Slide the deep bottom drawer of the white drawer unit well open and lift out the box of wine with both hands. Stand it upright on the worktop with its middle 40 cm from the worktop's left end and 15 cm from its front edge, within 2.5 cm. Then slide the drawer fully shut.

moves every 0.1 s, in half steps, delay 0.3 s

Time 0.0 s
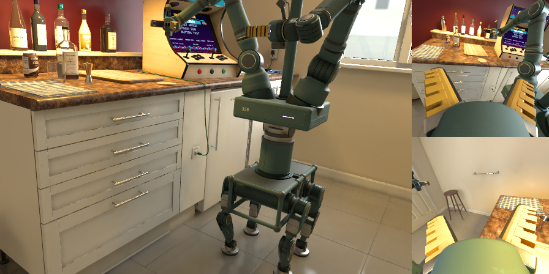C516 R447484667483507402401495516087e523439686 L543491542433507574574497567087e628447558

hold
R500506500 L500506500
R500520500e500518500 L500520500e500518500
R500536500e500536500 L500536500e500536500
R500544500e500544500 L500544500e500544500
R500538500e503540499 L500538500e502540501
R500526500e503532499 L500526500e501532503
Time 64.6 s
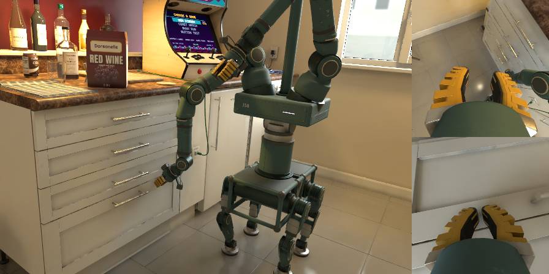C516 R450679635436572527452489413008e486559623 L513532562440577478466500594041e601434585

R508490486 L500500500500500500540
R518480469500500500540 L500500500500500500540
R529468447500500500540 L500500500500500500540
R537462434500500500540 L500500500500500500535
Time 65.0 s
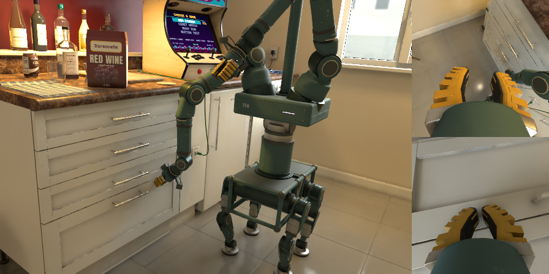C516 R450679635436572527452489413008e486559623 L513532562440577478466500594041e601434585

R542458425500500500540
R540458428500500500540
R531466444500502500540
R520478463502502501537
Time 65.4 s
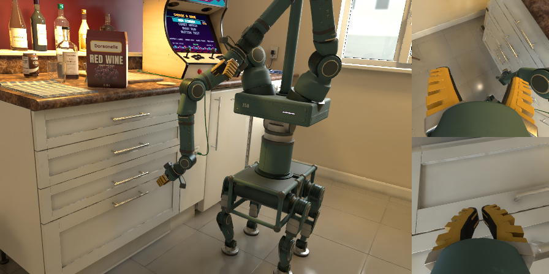C516 R455672625436572527452489413009e487553616 L513532562440577478466500594081e601434585

R511490481
hold
R500500500
hold
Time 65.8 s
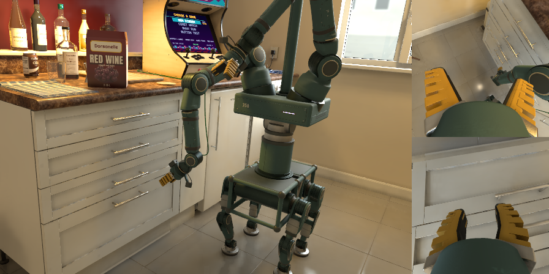C516 R462665613436572527451489413050e490546608 L513532562440577478466500594087e601434585

hold
hold
hold
hold
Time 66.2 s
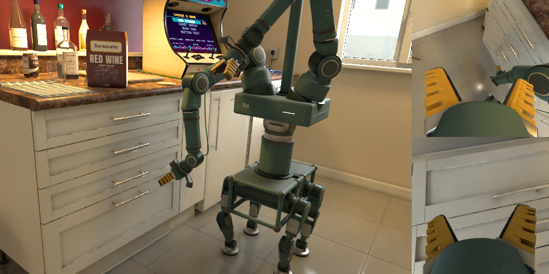C516 R463665612436572528451490413087e490546608 L513532562440577478466500594087e601434585

hold
hold
hold
hold
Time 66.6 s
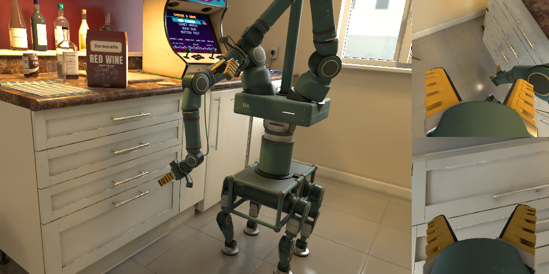C516 R463665612436572527451490413087e490546608 L513532562440577478466500594087e601434585

hold
hold
hold
hold
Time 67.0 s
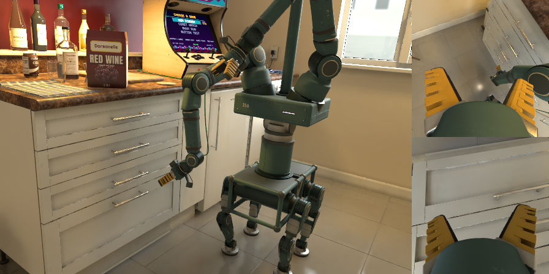C516 R463665612436572527451490413087e490546608 L513532562440577478466500594087e601434585

done
